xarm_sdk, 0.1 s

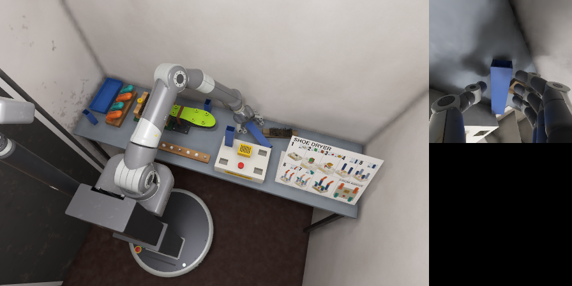R 617 -363 59, 6 -46 -89, 72 -59 36, 57, tips 0 -41 176, 30 39 178, 0 39 178, -30 39 178. Base. Camera -163 -384 1368, 42 13 -90, 29 -96 -1
arm.set_servo_cartesian([617.0, -362.5, 59.4, 157.9, 17.2, 43.9])
arm.set_gripper_position(317)
arm.move_thumb(0.0, -41.2, 175.6)
arm.move_index(30.3, 38.9, 177.9)
arm.move_middle(0.0, 38.9, 178.0)
arm.move_ring(-30.3, 38.7, 177.8)
base.move(0.0, 0.0, 0.0)

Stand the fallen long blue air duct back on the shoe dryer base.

arm.set_servo_cartesian([618.3, -368.6, 46.1, 157.9, 17.1, 44.0])
arm.set_gripper_position(319)
arm.move_thumb(0.0, -41.4, 175.7)
arm.move_index(30.3, 39.0, 177.8)
arm.move_middle(0.0, 39.3, 178.1)
arm.move_ring(-30.3, 39.1, 177.9)
